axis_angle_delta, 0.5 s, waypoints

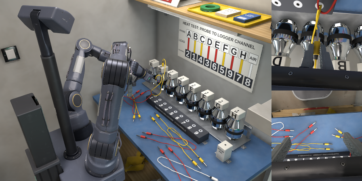R 307 33 346, 0 0 -100, 0 100 0, 110. L 655 238 171, 71 -4 -70, 5 100 0, 12. Base. Camera -215 -931 1030, 44 72 -54, 83 -55 -5

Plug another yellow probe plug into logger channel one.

right position: 0.0 0.0 0.0; rotation: 0.13 0.99 0.03 0.1
left position: -0.4 -0.2 -5.7; rotation: 0.00 -0.88 0.47 3.9; gripper: 0.0
base: 0.0 0.0 0.0
